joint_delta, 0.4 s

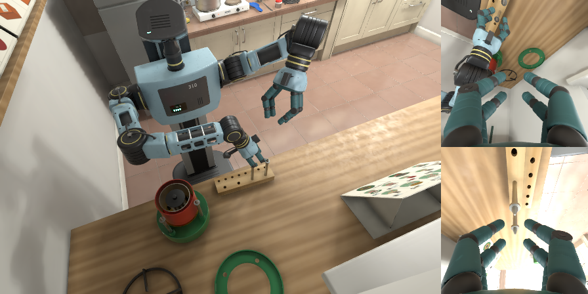R joints 94 2 -91 86 -86 63 89, 413 182 914, 4 44 -90, -100 8 0, 29, tips 18 -23 131, 19 23 131, -19 23 131, -19 -23 131. L joints 135 55 -98 90 -53 90 72, 475 206 1182, 25 -43 -87, 87 49 0, 26, tips 19 22 131, 19 -21 131, -19 -21 131, -19 21 131. Torso joints 607. Base. Camera 880 -77 1650, -61 15 -78, 35 93 -9

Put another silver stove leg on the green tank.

R488501489502491488498501i500500500m500500500r500500500 L500499500499500500500500t500501500i500500500m500500500r500500500 B500500500
